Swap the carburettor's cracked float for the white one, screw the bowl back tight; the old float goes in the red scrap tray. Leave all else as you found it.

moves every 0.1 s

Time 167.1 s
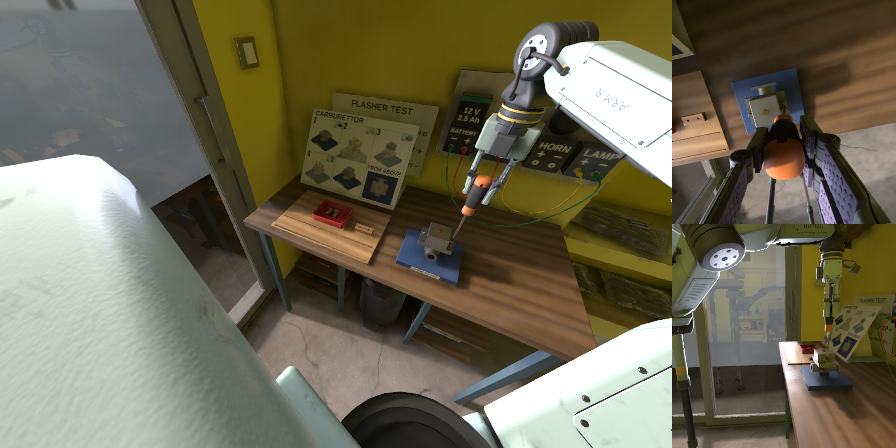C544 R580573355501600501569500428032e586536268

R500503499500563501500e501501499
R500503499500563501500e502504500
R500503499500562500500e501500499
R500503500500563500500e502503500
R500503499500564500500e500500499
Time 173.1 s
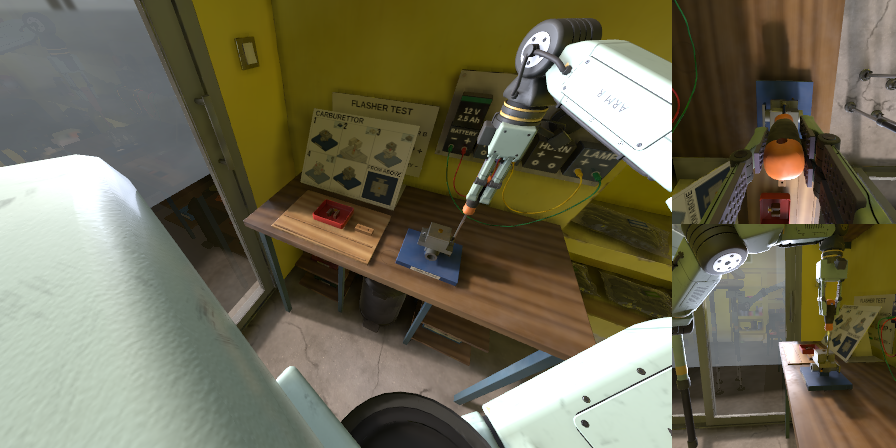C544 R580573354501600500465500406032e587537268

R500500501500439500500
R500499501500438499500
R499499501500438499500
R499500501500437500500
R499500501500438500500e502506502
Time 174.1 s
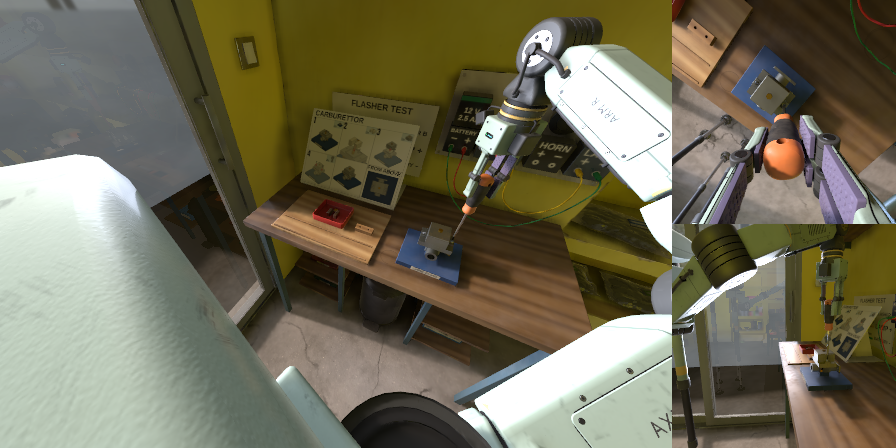C544 R579572355499600501595500530032e590545271

R499500500500438500500
R499499499500437500500e500500500
R499500499500437500500e500499499
R500500499500439500500
R500500499500438500500e499497498
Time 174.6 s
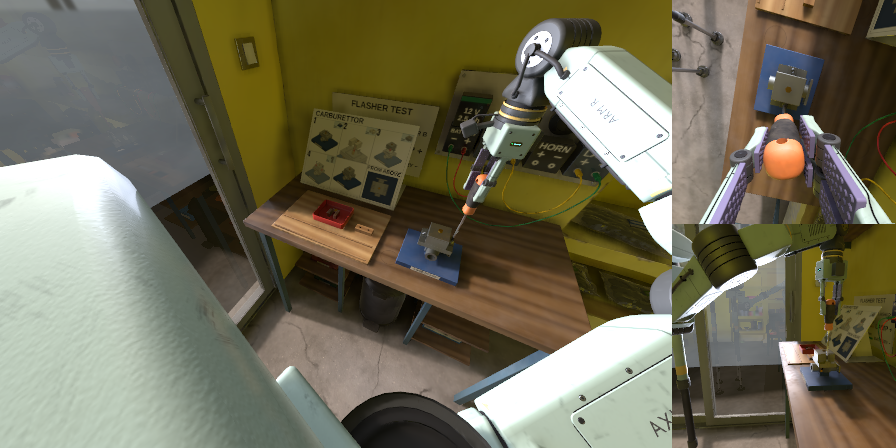C544 R579572354499600500514500599032e590546272

R500500499500439500500
R500499498500437500500e500499499
R500500499500440500500e500499497
R501504499500451500500
R500506500500467500500
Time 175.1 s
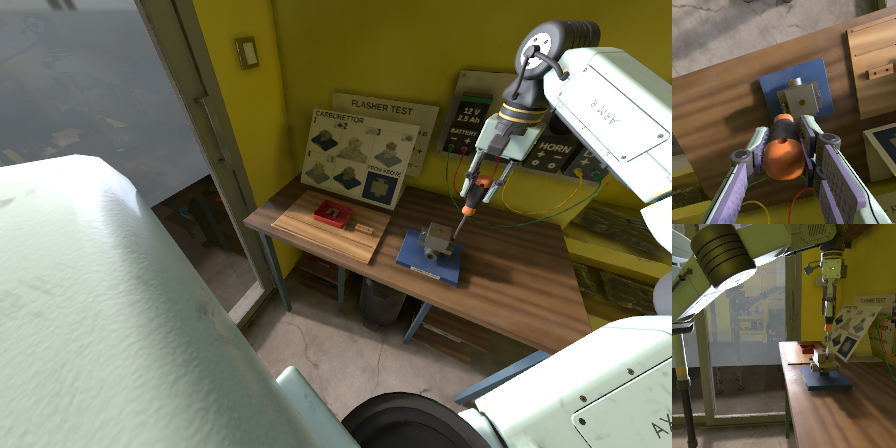C544 R579573354499600499424500565032e590545271

R500505501500504500500
R500503501500540500500
R500503501500558500500
R500503501500563500500
R500503501500563500500
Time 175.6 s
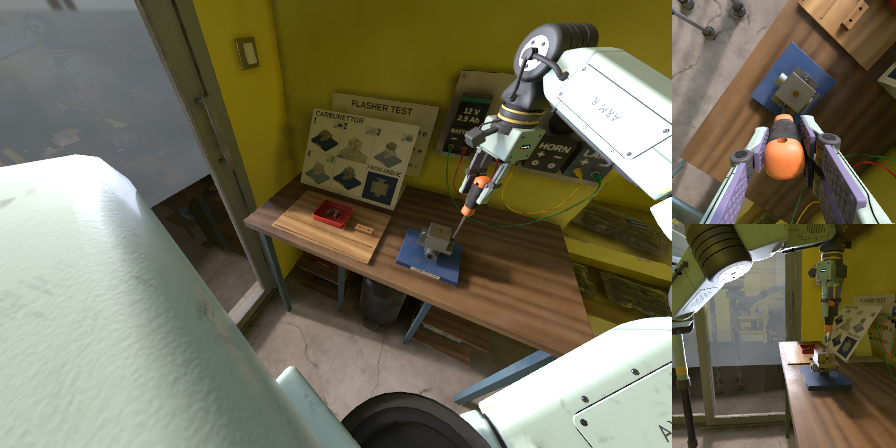C544 R579574354499600500491500600032e589542270

R500503501500564500500
R501503501500563500500
R501503501499564500500
R501503501499563500500e499498499
R501503501500564500500
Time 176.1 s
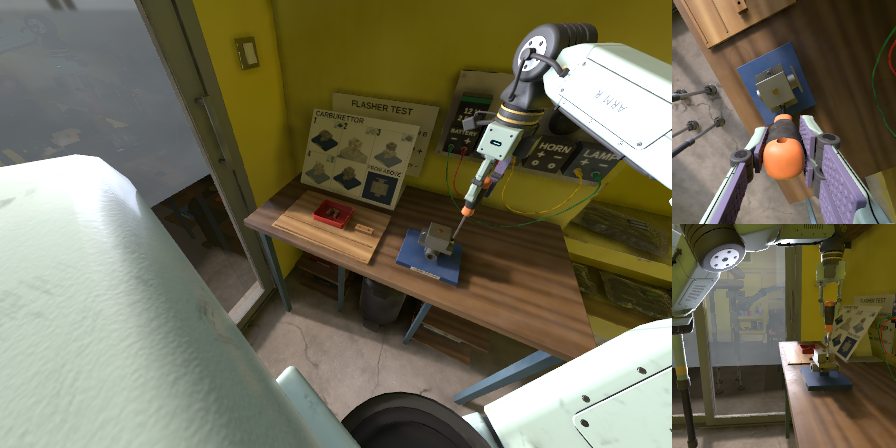C544 R579574355500600501586500551032e586536268

R502503500500564501500e502504500
R502503500500563501500e501502499
R501503500500563500500e502505501
R501503500500564500500
R501503499500563501500e502503500
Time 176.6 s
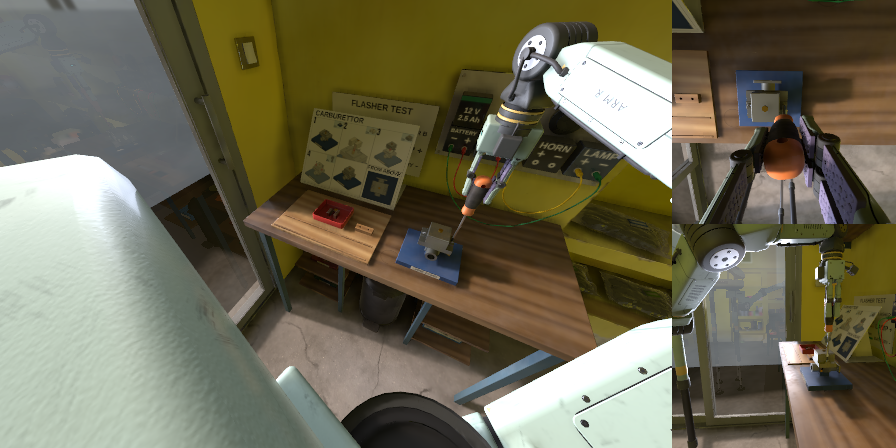C544 R579573355501600501584500445032e586536267

R501503499500564501500
R501503500500563501500e502504501
R501503500500564500500
R500503499500563500500e500499499
R500503499500564500500e503505500
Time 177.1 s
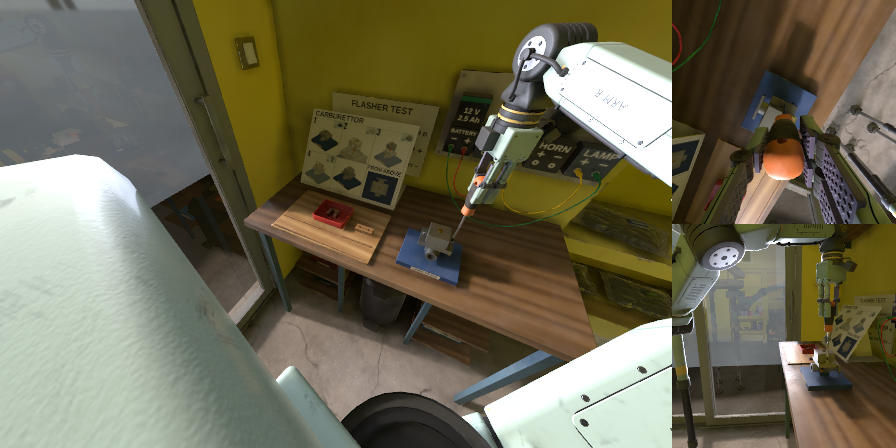C544 R580574354501600500487500401032e586535267

R500503499500564500500
R500503500500557501500e498495498
R500500500500525500500
R501496500500490500500
R501496500500462500500
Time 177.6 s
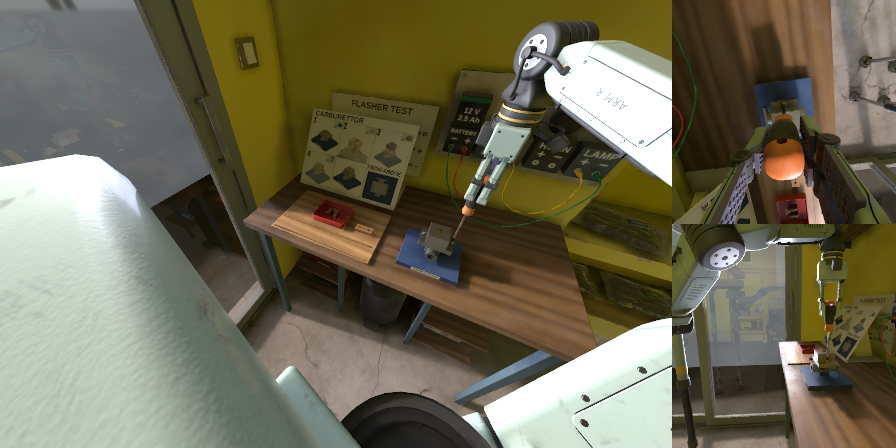C544 R580573354501600500447500415032e586535267

R500497500500447500500
R500499501500439500500
R500500502500439500500
R500501501500437500500e504511504
R499500501500439500500
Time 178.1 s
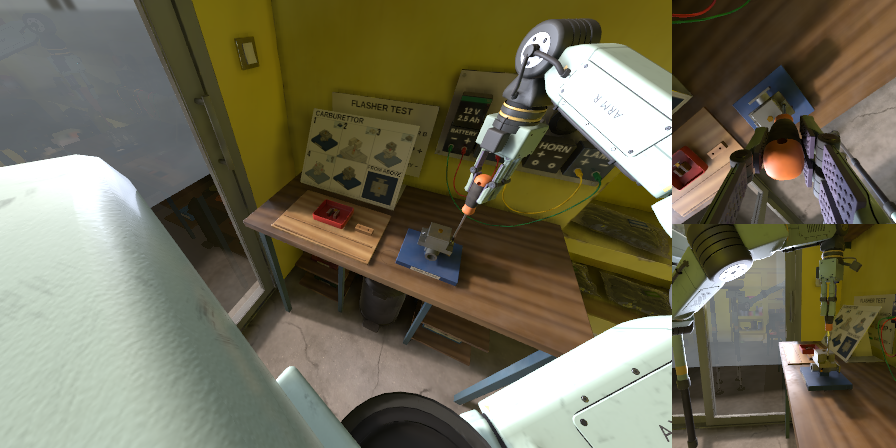C544 R580573355500600500551500414032e588542270

R499500501500438500500
R499500501500437500500
R499500500500437500500e502508503
R499499500500438500500e499498499
R499500500500438500500e499497498
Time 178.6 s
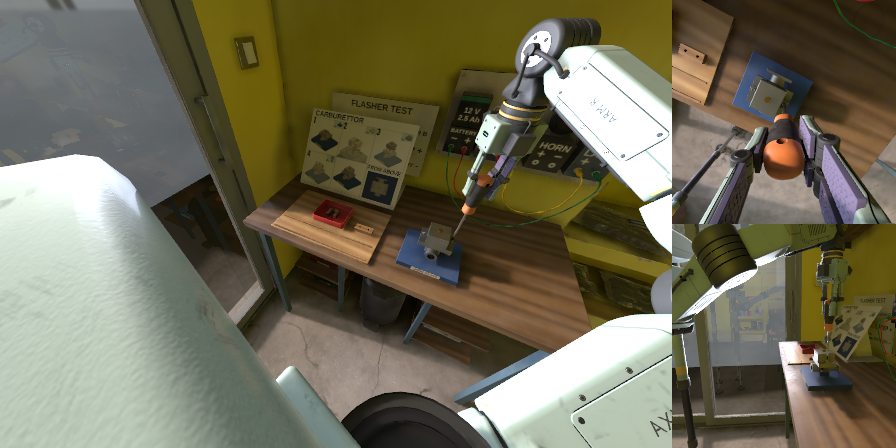C544 R579572355500600500600500509032e589545271

R499500500501438500500
R499500500501438500500e500499498
R499500499500437500500
R499499498500438499500e499496499
R499500499500438500500e500498499
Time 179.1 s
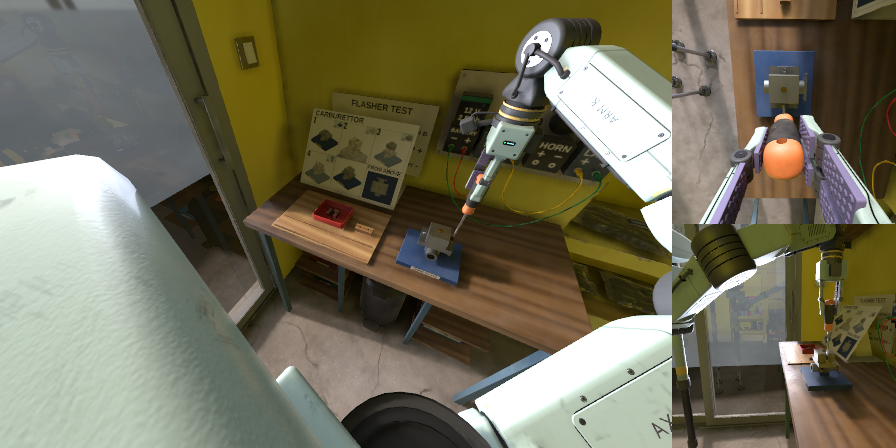C544 R579572354499600501535500594032e590545271

R500500499500438500500
R500500499500438500500e499498501
R501500499500439500500
R501499499500442499500e499498500
R500500500500463500500
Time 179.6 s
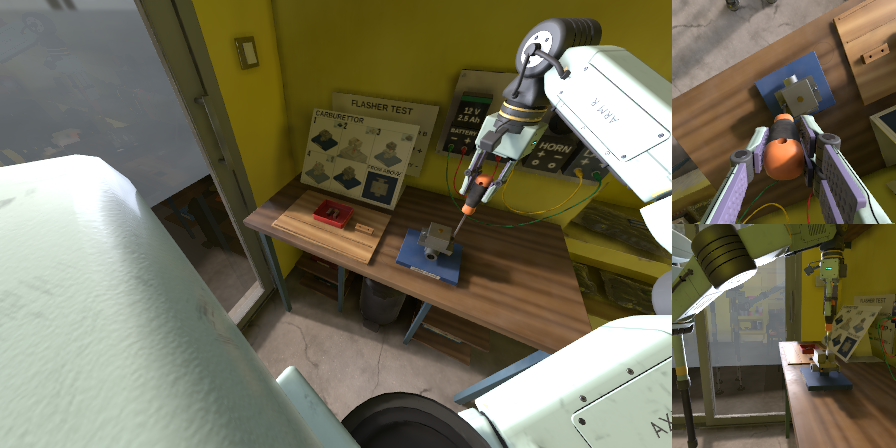C544 R579572354500600499436500577032e590545271

R500500500
hold
R500499500500500500500
hold
R500500500500498500500
R500504500500487500500
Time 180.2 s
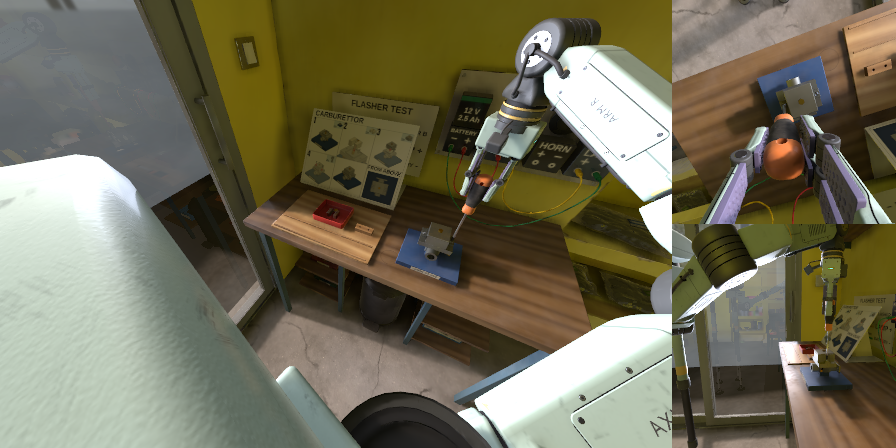C544 R579572354499600499431500572032e590545272

R500507500500482500500e500497495
R500505500500508500500e497486491
R500503500500541500500e495483491
R500503501500558500500e497490495
R500503501500562500500
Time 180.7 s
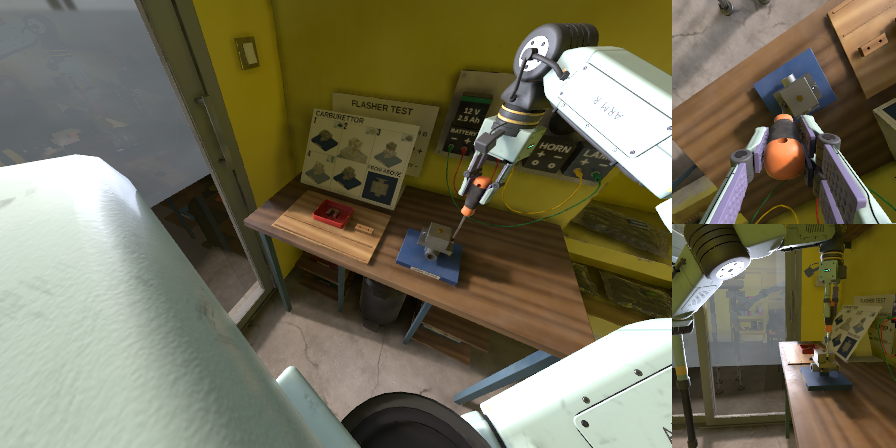C544 R579574354499600500459500591032e588541269

R500503501500563500500
R501503501500563500500
R501503501499564501500e497493498
R501503501499562501500e501503501
R501503501499563500500e501503500
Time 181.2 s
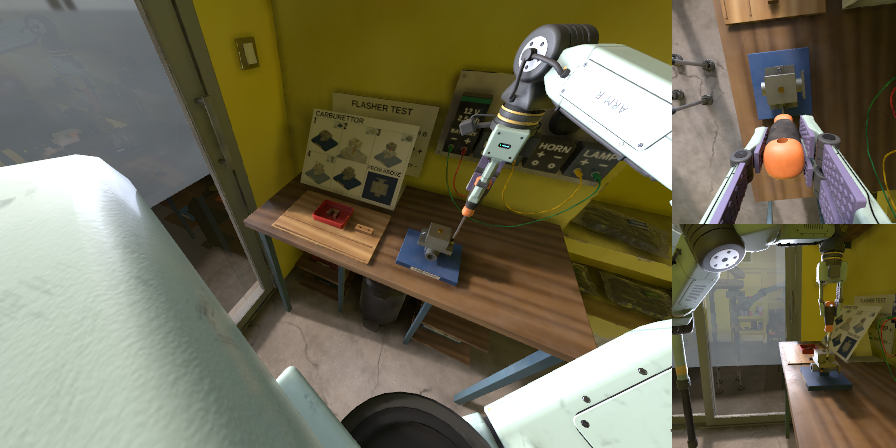C544 R579574355499600501565500576032e587536268

R501503500500562500500e502504500
R501503500500563501500
R501503500500563501500e501502500
R501503500500563501500e501502500
R501503500500564501500e502504502
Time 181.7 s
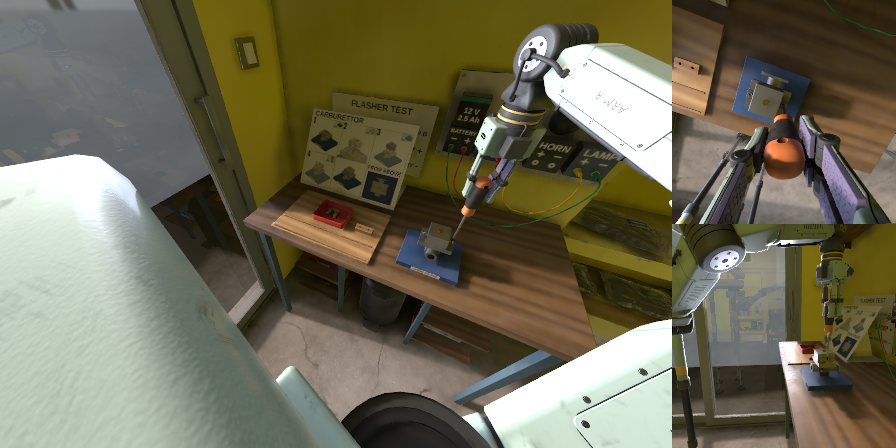C544 R579574355501600501597499475032e586536267

R501503500500562501500
R501503500500563501500e501502500
R500503500500564501500
R500503500500562501500e502504500
R500503499501562500500e502502499
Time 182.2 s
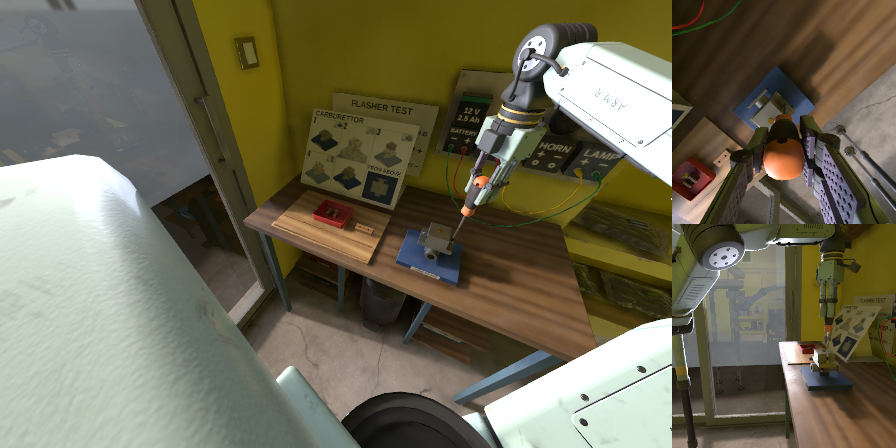C544 R580574355501600500520500402032e586536268

R500503499501563500500e503505499
R501503500500563500500
R501503500500557500500e497494498
R501500500500525500500
R501497500500490500500
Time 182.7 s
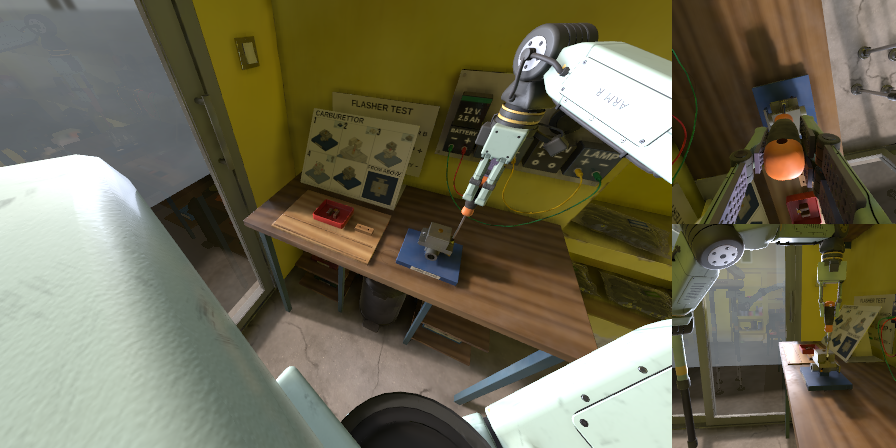C544 R580574354501600499435500424032e586535267

R501496501500461500500
R500497501500446499500
R500499501500440499500
R500500501500438500500
R499500501500438500500e504510503
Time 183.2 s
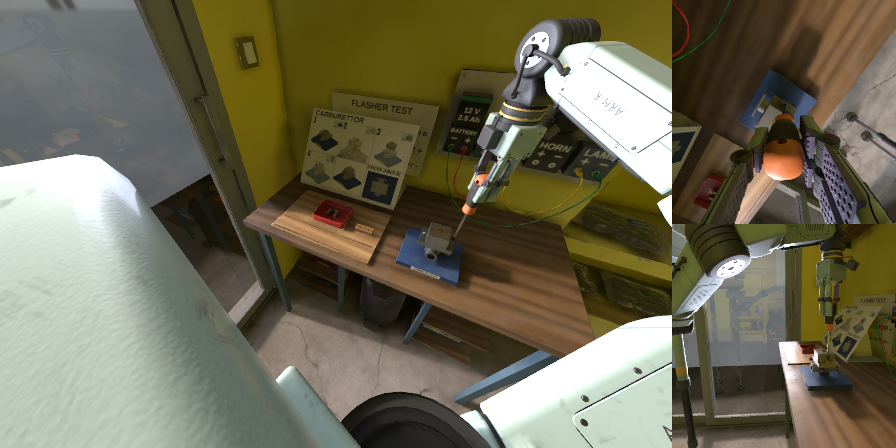C544 R580573354501600500519500402032e588540269

R499500501500437500500
R499500501500437500500
R499500501500438500500
R499500500500438500500e501502501
R499500500500438500500
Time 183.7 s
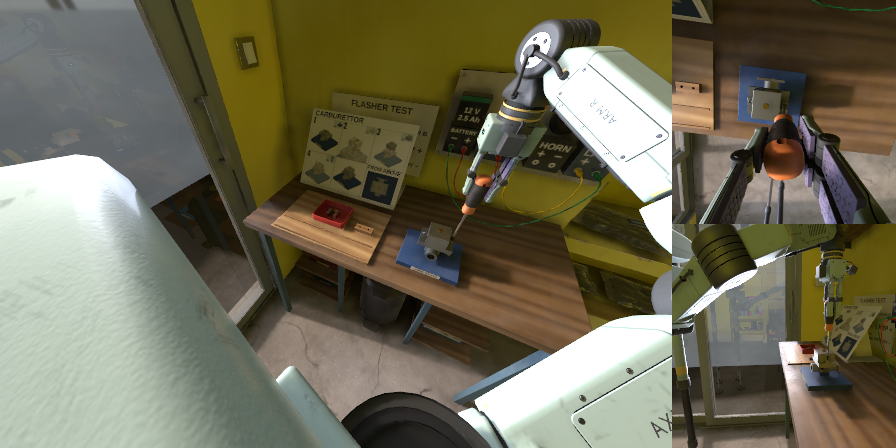C544 R579573355500600501597500476032e589545271

R499499499500439500500e500500500
R499500500500438500500e499498499
R499500499500438500500
R499499499500438500500e500499499
R499500499500438500500
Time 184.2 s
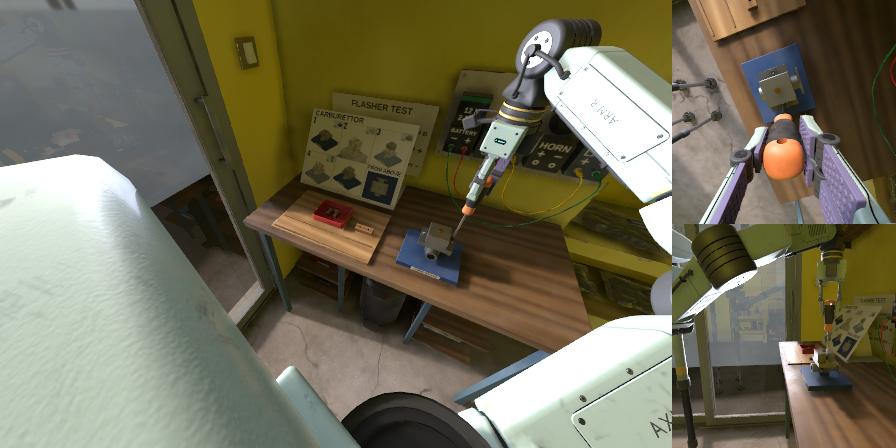C544 R579573355499600501565500576032e590545271

R500500499500437500500e500500500
R500500499500438500500e499497499
R501500499500438499500
R500499499500439500500e499498499
R500500500500443500500e499498499
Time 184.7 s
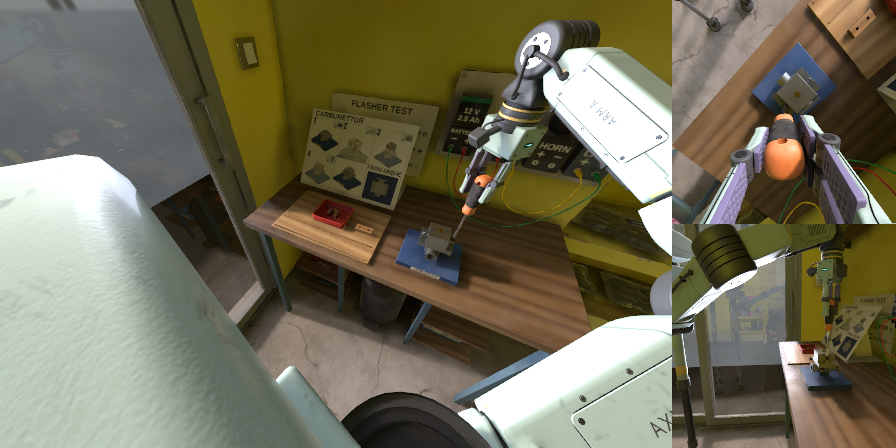C544 R579573354499600500459500591032e590545271

R500500500500462500500
hold
R500500500
R500499500500500500500
hold
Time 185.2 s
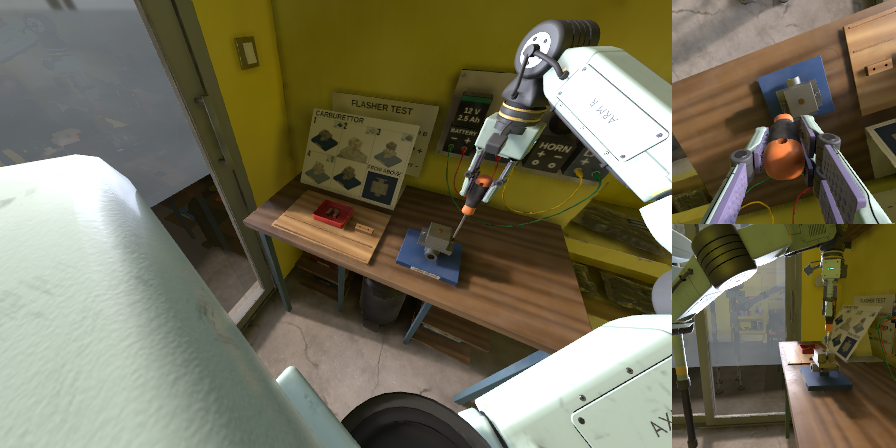C544 R579573354499600499431500573032e589545271

R500500500500498500500
R501504499500487500500
R501506499500481500500
R501505500500504500500
R500503501500535500500
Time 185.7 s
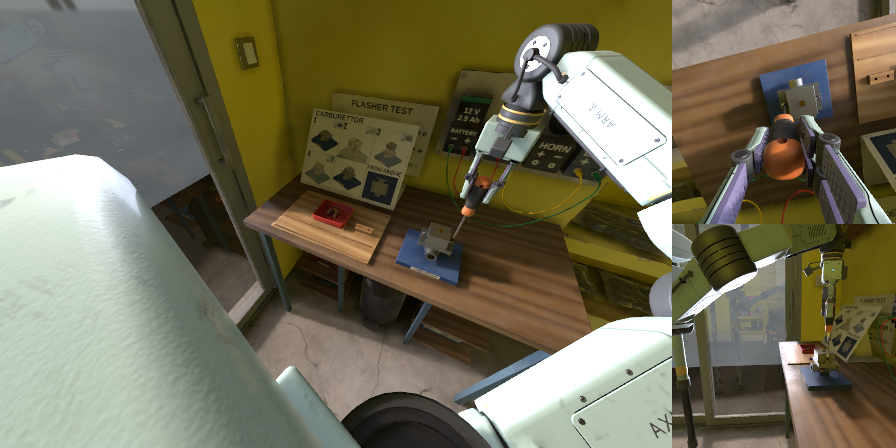C544 R579574354499600500430500571032e590547271

R500504501500553500500
R500504501500555500500
R500504501500556500500
R500504501500556500500
R501504501500555500500
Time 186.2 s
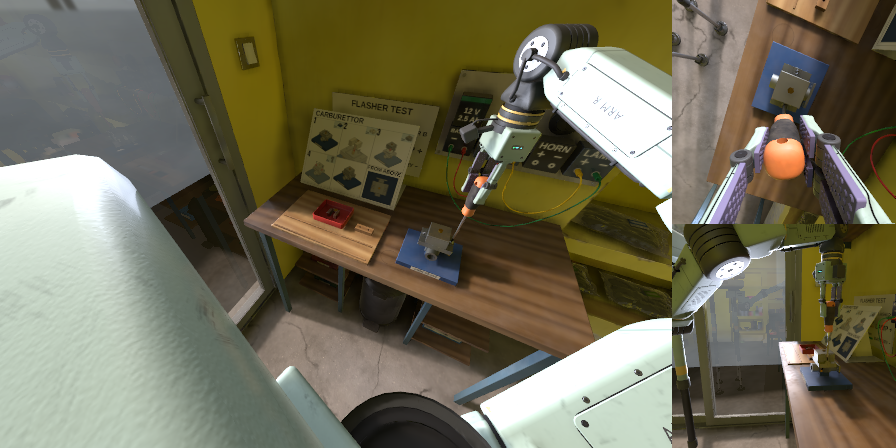C544 R579574355499600500521500598032e588541269

R501504501500556500500e494484494
R501504501500556500500e497491496
R501504501500556500500e499498498
R501504501500555500500e500500499
R501504500500555500500e501502500
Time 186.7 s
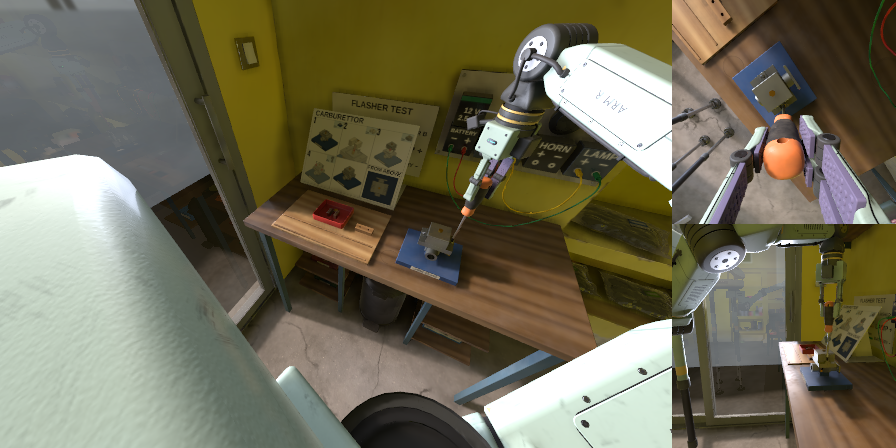C544 R579574355500600501593500536032e586536268

R501504500500556500500e501501499
R502504500500556501500e502504500
R502504500500557501500e500499499
R501504500500555501500e502504501
R500504500500546501500e502504501
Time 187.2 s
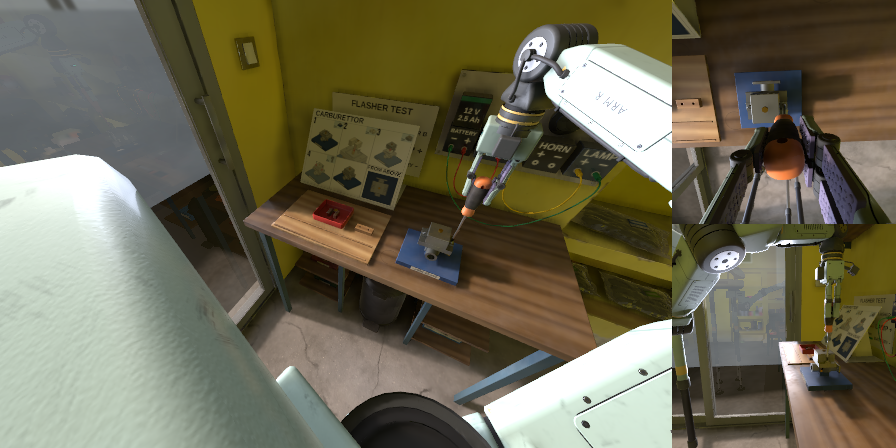C544 R579574355501600501583500444032e587537268

R500504500500535501500
R500504500500526501500
R501504500500518501500
R501504501500511501500
hold
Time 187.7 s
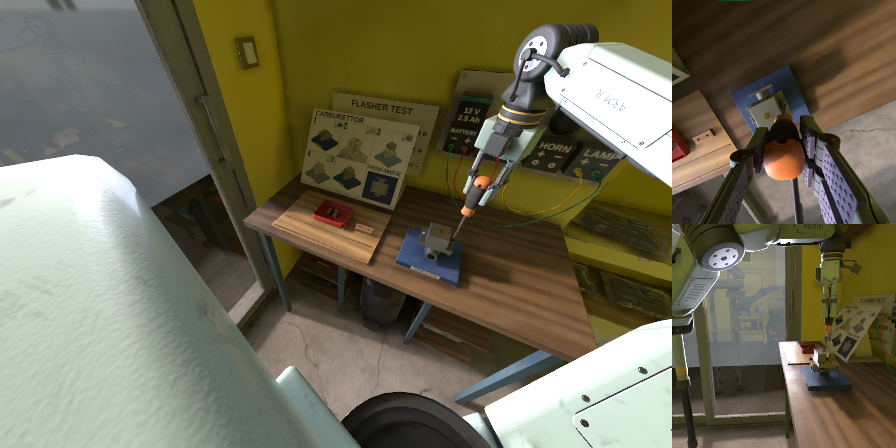C544 R580574355501600500559500420032e586535267

R500504500500502500500
hold
R500504500500503500500
R501504500500515501500e504506500
R501504500500526501500e505508501
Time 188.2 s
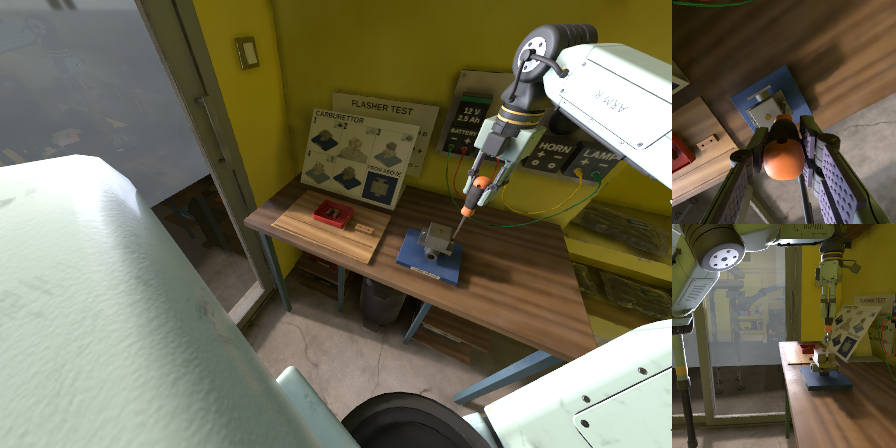C544 R580574355501600500549500413032e586536267

R501504500500528500500e503505500
R500504501500522500500e500500499
R501504501500513500500
hold
R501504500
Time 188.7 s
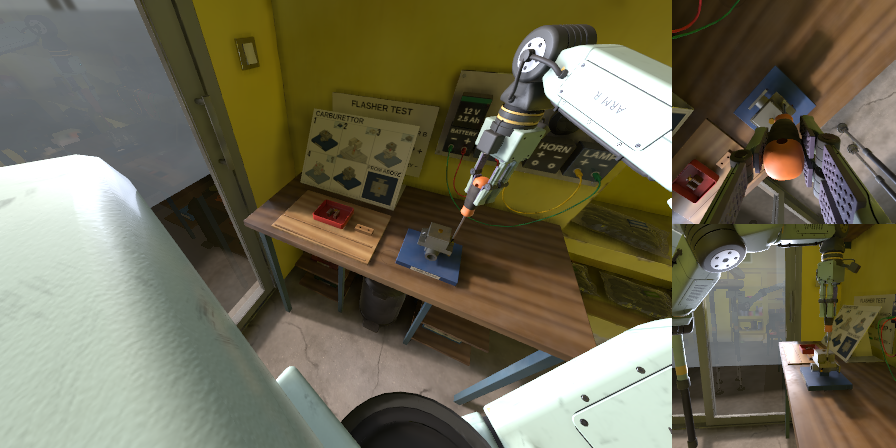C544 R580574355501600500527500404032e586536268

hold
R501504500500501500500
R501502501500495500500
R501500501500490500500
R501494500500491500500
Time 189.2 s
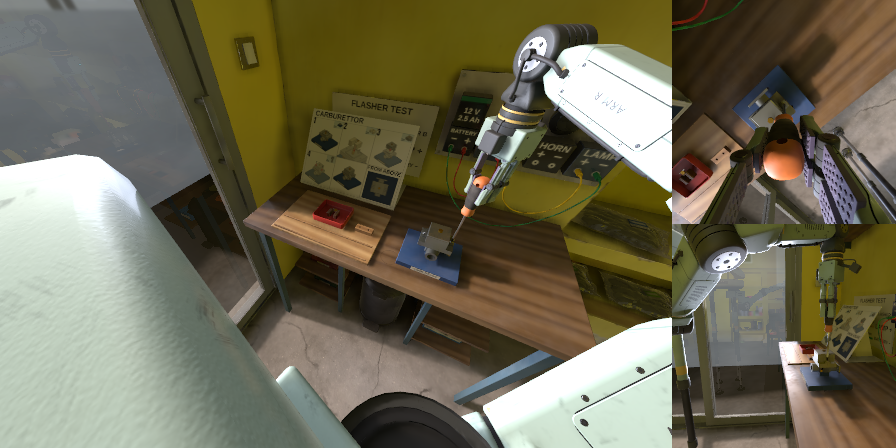C544 R580574355500600500536500407032e587537268

R501489497501495500500
R497489489
R491494480500497500500
R483497479499484500500
R475499484499470500500
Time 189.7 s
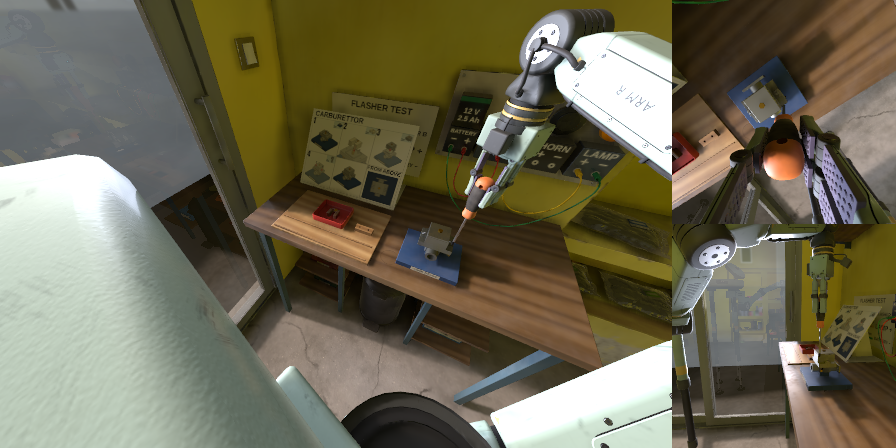C544 R575570348501600501552500414032e587535262

R465500500499462500500
R456500513500460500500
R452501520500461500500
R451502520499462500500
R446506522497462497500
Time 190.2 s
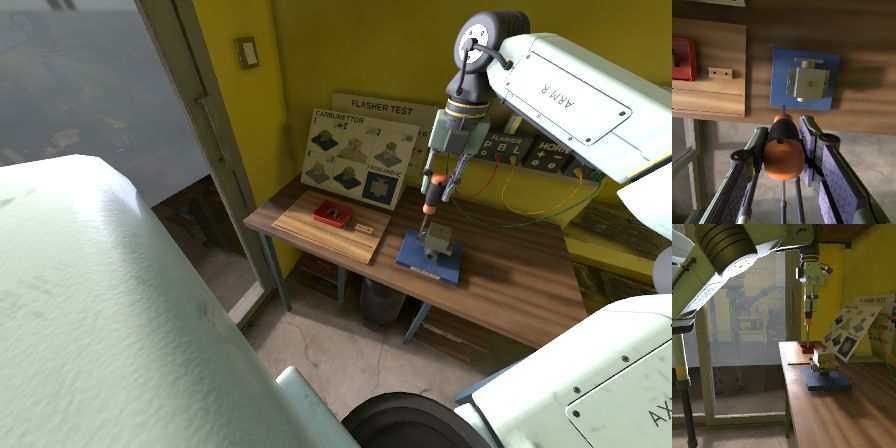C544 R552571355501600500595499469032e585538274

R439510524494461493500
R436515524492461491500
R436518522491462492500
R437520521490462493500
R436522521488462493505
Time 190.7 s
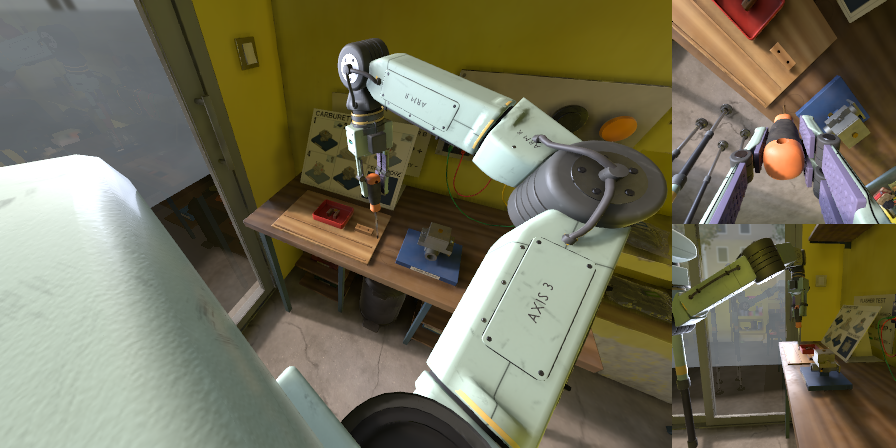C544 R519579367519598490591486539032e566539302

R439522520486462494500
R443522519485463495500e439505539
R455525516484464496500e444501527
R468528512485467497500e455502519
R484526507490479498500e476506511
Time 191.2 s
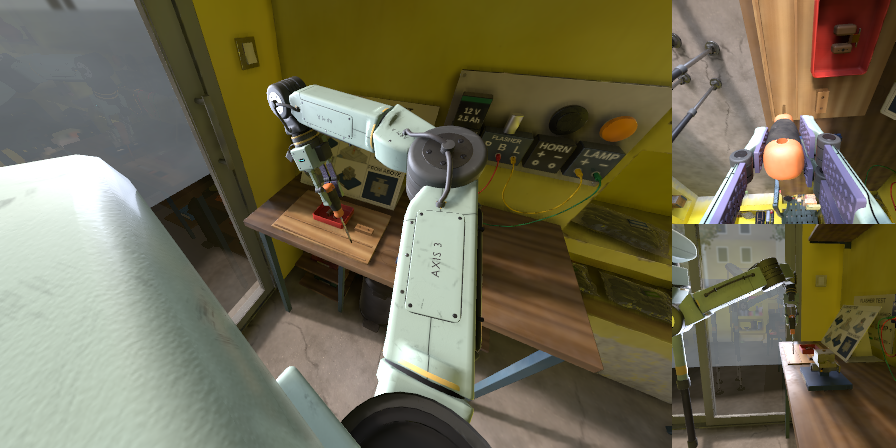C544 R495593375537591480549499587032e537542322

R494521503497492500500
R491518505502499504500
R483517509504500507500
R479517511504500508500
R480517510504500508500
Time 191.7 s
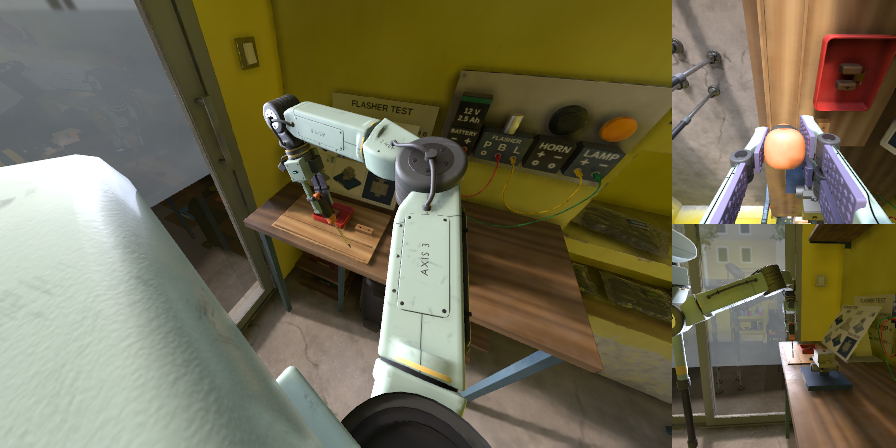C544 R487602379530594484546500589032e534547325

R482517509504500508500
R485518509504500507500
R486519508504500507500
R488520507504500507500
R489520506504500507500
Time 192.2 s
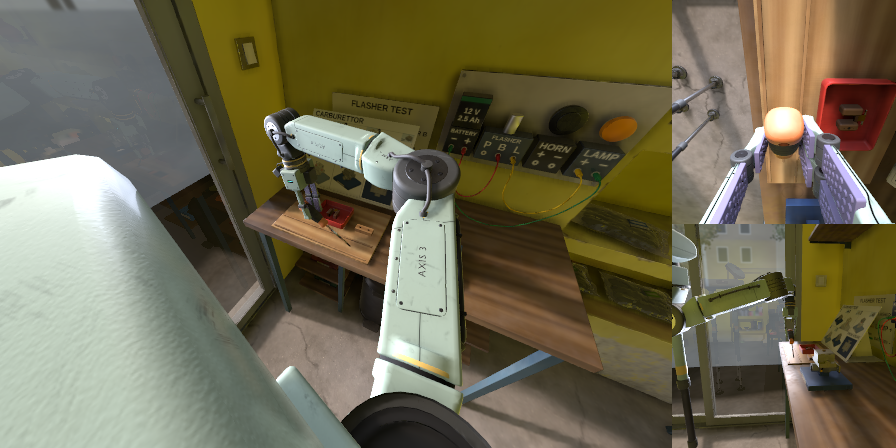C544 R480612383518598491546500589032e534553327

R490521505504501507500
R491521504503501507500
R492521504503500507500
R494521504503500506500
R495522503504500506500
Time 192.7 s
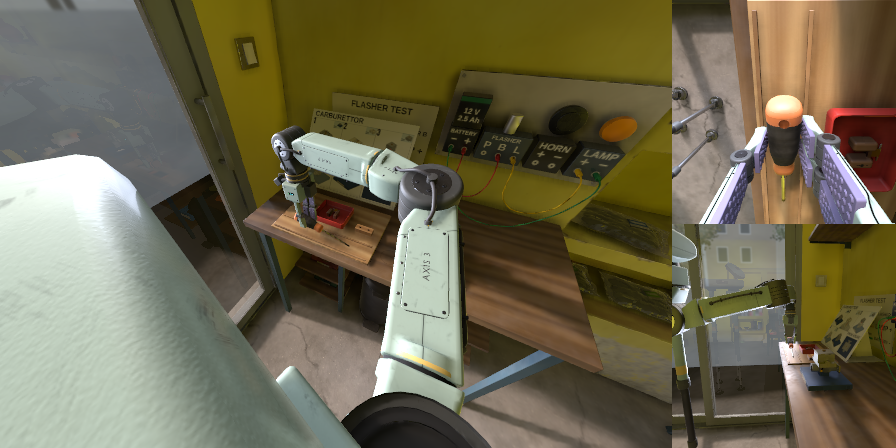C544 R475624385507600496546500589032e538559327

R496523502504500507500
R497520501503500506500
R499513501502500504500
hold
hold
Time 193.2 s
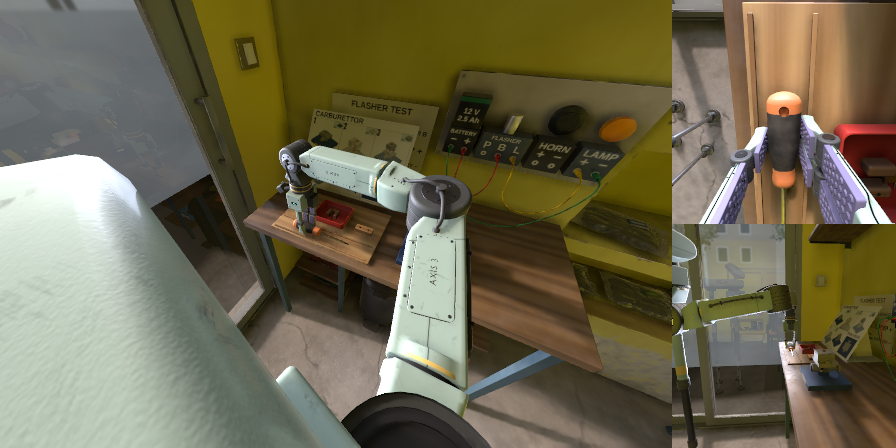C544 R474630386500600500546500589032e543564327

R500501500500500500518
hold
hold
hold
hold
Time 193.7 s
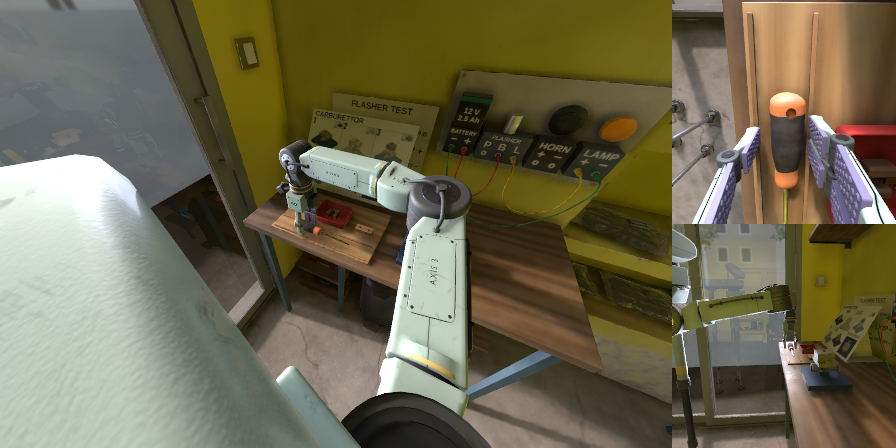C544 R474630386500600500546500589050e543564327

hold
R500498500
R500488500
R500476499
R501465498
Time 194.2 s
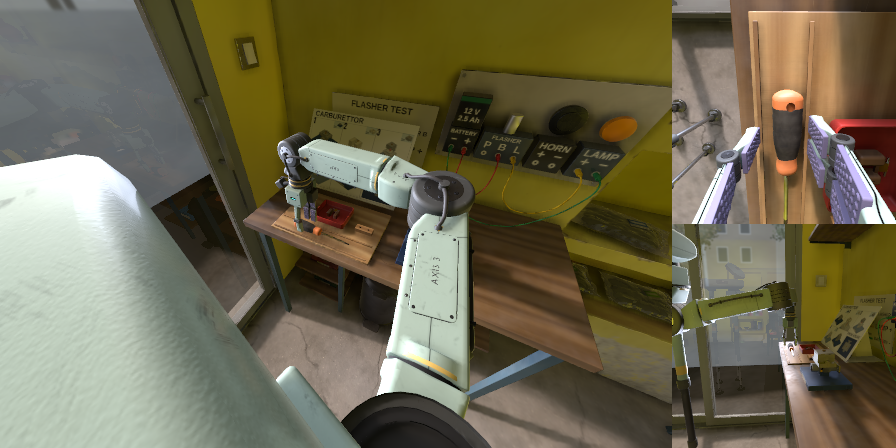C544 R474624385500600501546500589050e543562326

R502460496500500500530
R503460489
R504463482
R505469479
R506475479
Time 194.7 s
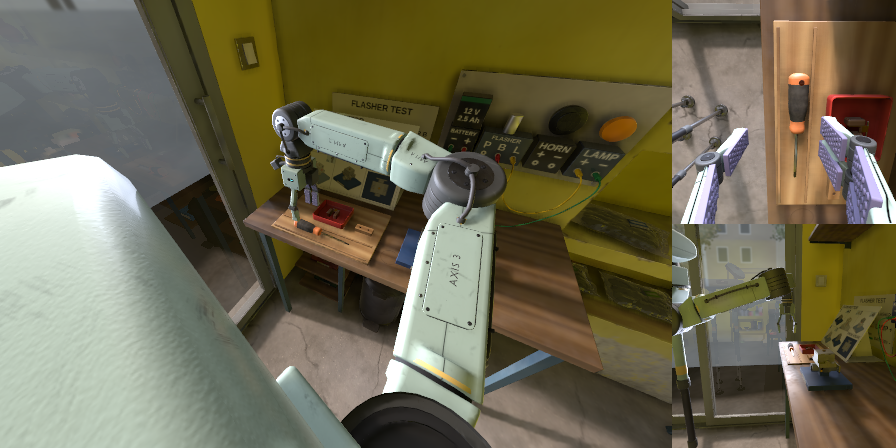C544 R476605378500600501546499589078e546551322

R505483483
R503488487
R502494494
R500498498
hold
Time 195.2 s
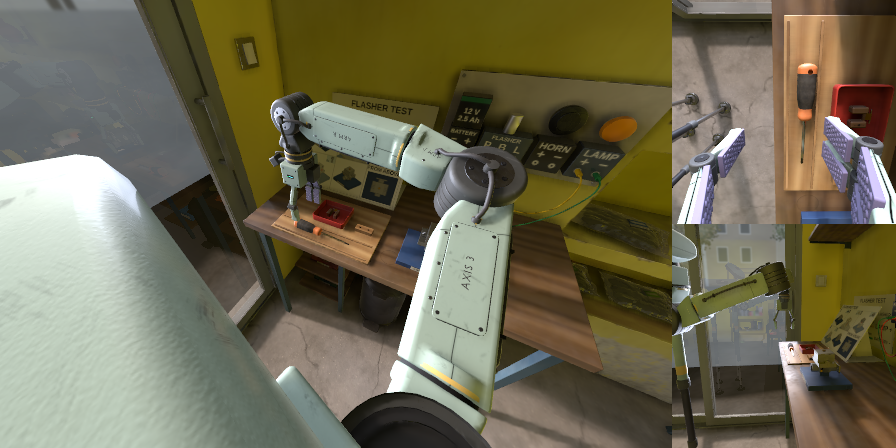C544 R477600373500600501546499589080e550548319

hold
hold
hold
hold
hold
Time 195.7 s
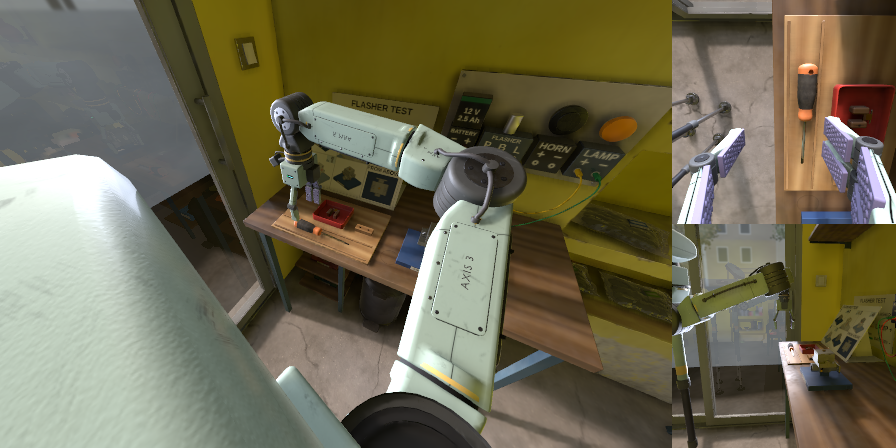C544 R477600373500600500546500589080e549548319

hold
hold
hold
hold
hold
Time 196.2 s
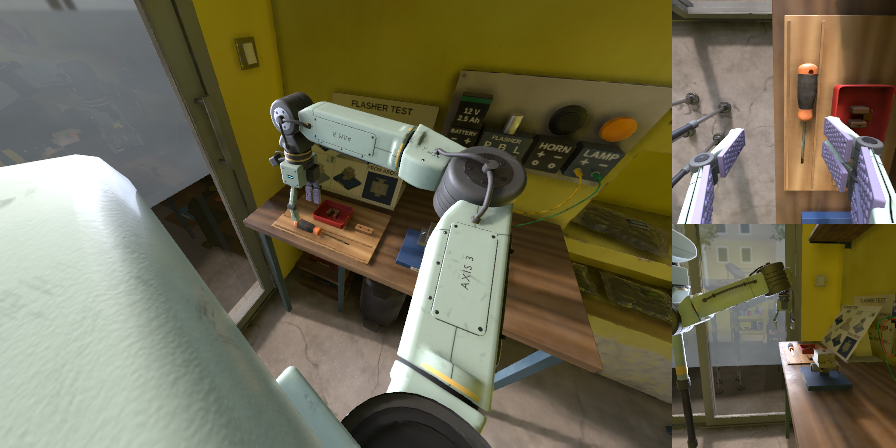C544 R477600373500600500546500589080e549548319

done
